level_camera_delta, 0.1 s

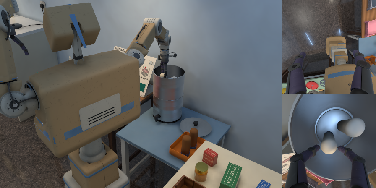R 152 818 1635, 1 100 -1, 17 -1 -98, 50, tips 0 -34 146, 0 33 147. L -605 485 1148, 0 100 0, 76 0 65, 126, tips 0 75 146, 0 -74 147. Base. Camera 1145, 0 51 86, 100 0 0

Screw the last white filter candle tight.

R499500500500442500501t500500500i500501500 L500500500 B500500500
